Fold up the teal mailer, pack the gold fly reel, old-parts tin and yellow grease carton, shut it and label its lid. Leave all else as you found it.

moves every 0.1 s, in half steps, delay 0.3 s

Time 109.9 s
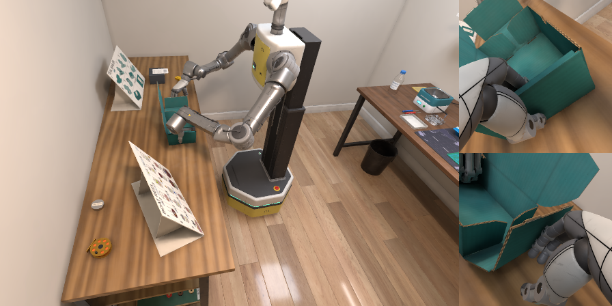C543 R435737613505598481427491432037t514524634i525578635m506578635r489578631e506704709 L445748533500600500522500403003t518454631i523434634m506434633r488434631e526684473

R498478468507466506500 Lt504469483
R498482468507466506500 Lt504469483
R497484467506466504500 Lt504469482
R497488467505464502500 Lt504469483
R497490467506464504500 Lt504469483
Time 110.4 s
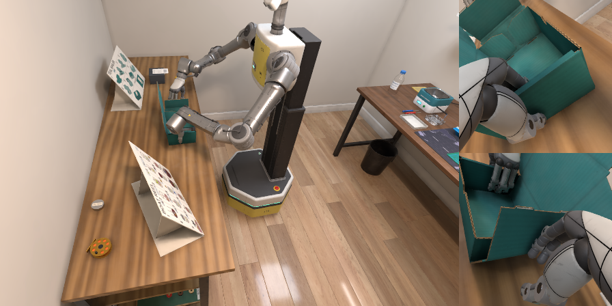C543 R434731606502600491453493412037t514524634i525578635m506578635r489578631e491694707 L445748533500600500522500403003t518454631i523434634m506434633r488434631e526684473

R497492467504466505500i500502501 Lt504469483
R499494466503466503500 Lt504469482
R497496467504466500500 Lt504469482
R497500467504466500500 Lt504469483
R498506464503466501500 Lt504469483
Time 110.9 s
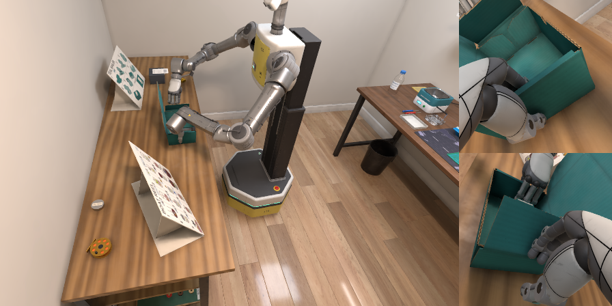C543 R433728597501600497485497401037t514524634i525577636m506578635r489578631e478686700 L445748533500600500522500403003t518454631i523434634m506434633r488434631e526684473

R500514463503466501500i501509501 Lt504469482
R499528468501472502500i502512502 Lt504469482
R501542476500480500500i502513502m500504501 Lt504469482
R502532488500490500500i501508501 Lt504469483
Ri499499500m500504502 Lt504470483
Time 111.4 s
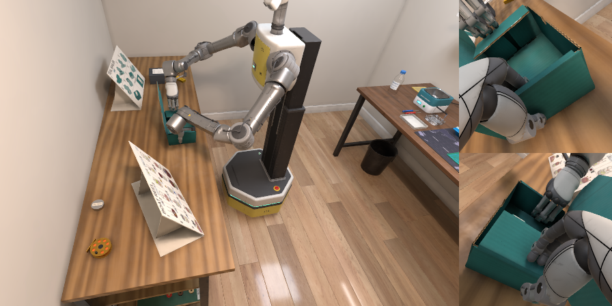C543 R432729588500600500517500402034t514524634i524573635m506576635r489578631e469681689 L445748533500600500522500403003t518454631i523434634m506434633r488434631e526684473

Ri499495499 Lt504469483
R502504504 Lt504469483
R502504504502500499500r500499500 Lt504469483
R501514502t501504500i500496500r500495500 Lt504469483
R501524502i500496500m500499500r500495500 Lt504469483
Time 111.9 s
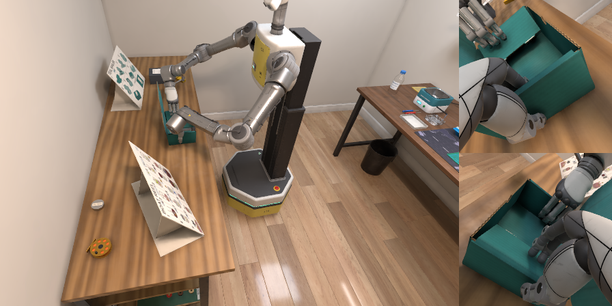C543 R431734585500600499524499403039t514524634i525579636m506579635r489578631e467683684 L445748533500600500522500403003t518454631i523434634m506434633r488434631e526684473

R502530504i500499500r500495500 Lt504469483
R502530504t500503500i500498500m500498499r500498500 Lt504469483
R500530504t500505499i499497499m500497499 Lt504469483
R500530506t500505499i499496499m500497499r500499500 Lt504469483
R500530506t500504499i500496500m500497500 Lt504469483
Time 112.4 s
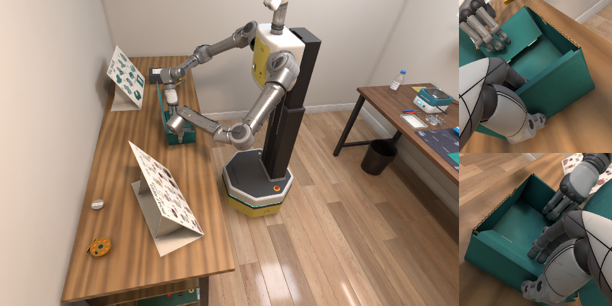C543 R431739586500600500525500403033t515527634i525576635m506579636r489573631e468684683 L445748533500600500522500403003t518454631i523434634m506434633r488434631e526684473

R500526506t500503500i500497500 Lt504469483
R500518506t500503500i500497500m500498500r500498500 Lt504469482
R499514507t500504499i500495499m500498499 Lt504469483i499521491
R499512509t500505499i500494499m500497500 Lt504469483
R499510509t500506499i499492499m500497500r500497499 Lt504470483
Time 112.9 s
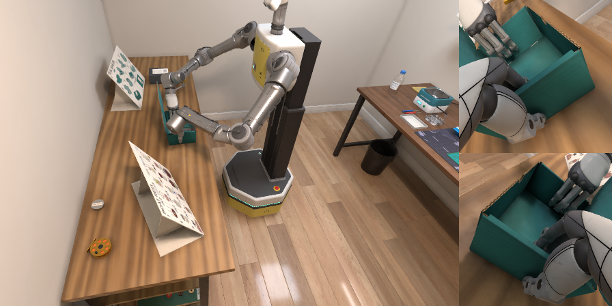C543 R431747586500600500524500403024t516533633i525573635m506575635r489572632e470688683 L445748533500600500522500403003t518453631i523434634m506434633r488434631e526684473

R499510509t500506498i499492498 Lt504470483i496521491
Rt500507498i499491498m500496499 Lt504470483
Rt500508498i499490498 Lt504470483
Rt500509498 Lt504470483
Rt500510497i499489498m500496499 Lt504470483
Rt500511497i499488497m500495499 Lt504470483
Rt500512496 Lt504470483
Rt500513496i499487497r500496499 Lt504470483i496522491
Rt500514495m500494498 Lt504474486i497519492m499506497
Rt500515495i498486496 L501500502t501488495i500508497m500503499r500502500
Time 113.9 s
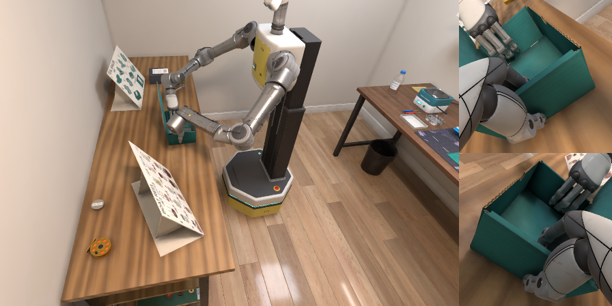C543 R431747587500600499525499403021t516536633i525573635m506574635r489573631e470688683 L445748533500600500523500403003t518453631i525434635m507434633r488434631e526684473

Rt501516494i498485496 L501498502500500500500t500501500i502500500m501500500r500499500
Rt501517494m500494498 L501496502i501500500m500499500
Rt501518494i498485496 L500494500i500499500m500499500r500499500
Rt501519493i498484495m500493498r500496499 L500488500t500500499m500499500r500499500
Rt501520492 L501478502t500502500i500499500m500498500r500498500
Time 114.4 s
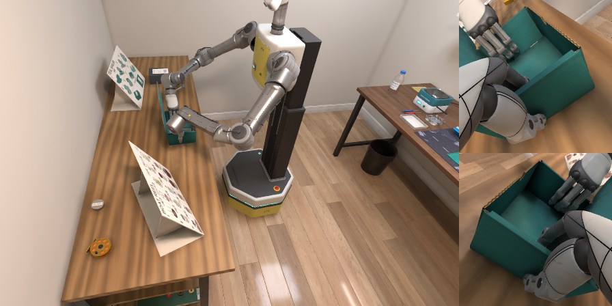C543 R431747587500600499525499403020t516536633i525573635m507573634r489572631e470688683 L445748533500600501522501403006t518455632i525433635m507433634r488433631e526684473

Rt501521492i499483495 L501454502t498509501i500495500m500494500r500494500
Rt501522491r500496499 L501428502t497517502i499489500m500489501r500491500
Rt501522491i498483495m499494498 L504414509500494500500t497516502i499489500m500490501
Rt501523491 L510412518503486501500t498511501i500495500m500495501
Rt501524490m499494498 L517436536503472503500t499505501i500500501
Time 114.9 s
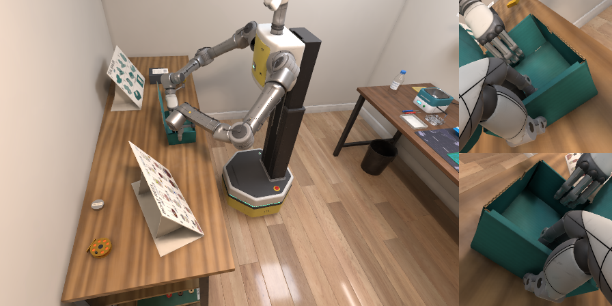C543 R431748587500600499525499403018t516537632i525571635m507572634r489571631e470688683 L445741533500600500522500403017t517461632i526428635m507427634r488428631e526682471

Rt502526489i498481494m500492498 L525464555506458504500t500503500i500503500m500501500
Rt502527489r500497500 L532482567506450504500m500502500
Rt502528488i498481494r500497500 L534486570507448506500t500501500m500502500
Rt502528487i498482494m500494499r500497500 L533488573509448505500
Rt501527487i498482494m500494499r500497499 L533490573509448505500
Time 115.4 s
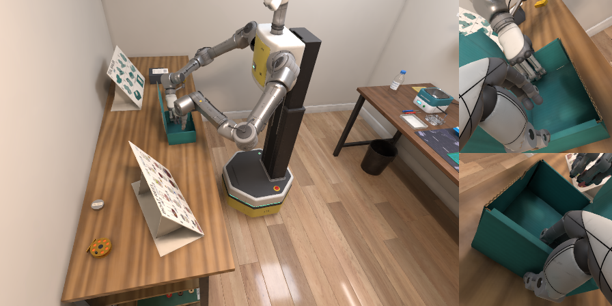C543 R431748587500600499524499403013t517539632i525568634m506569633r489569630e470688683 L449724542497600503546504411038t514475634i525422635m507420635r488422631e530679467

Rt501525488i498481493m500493498r500497499 L527492573507448506500
Rt501527487i497480492m500492498 L521496576505446507500
Rt501529485i496479491m499492497 L511502582503446503500
Rt502531484i496479491m499492497r500498500 L502506586501448502500
Rt501531484 L492512588499448503500
